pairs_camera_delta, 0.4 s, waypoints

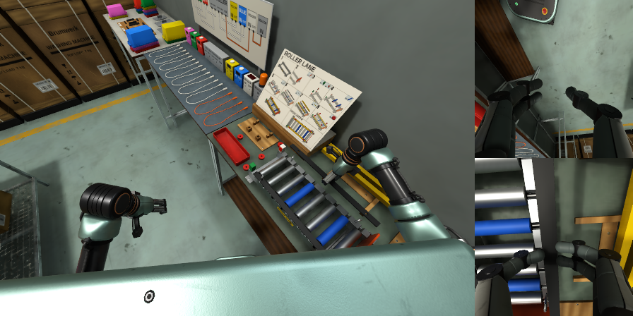R 373 85 699, -1 56 83, 83 -46 32, 15, tips 0 -22 131, 12 11 132, -12 11 132. L -292 182 602, -2 37 93, -97 21 -10, 36, tips 0 27 145, 12 -26 146, -12 -26 147. Base. Camera 731, 0 -56 -83

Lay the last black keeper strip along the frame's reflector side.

R: position x=-6 y=+3 z=-2 grip=-15 thumb thumb_x=+0 thumb_y=+11 thumb_z=-6 index index_x=+0 index_y=-9 index_z=-5 middle middle_x=+0 middle_y=-9 middle_z=-5 | L: position x=+0 y=+0 z=+0 grip=+1 thumb thumb_x=+0 thumb_y=+0 thumb_z=+0 index index_x=+0 index_y=-1 index_z=+0 middle middle_x=+0 middle_y=+0 middle_z=+0 | base forward=+0 left=+0 turn_left=+0.0
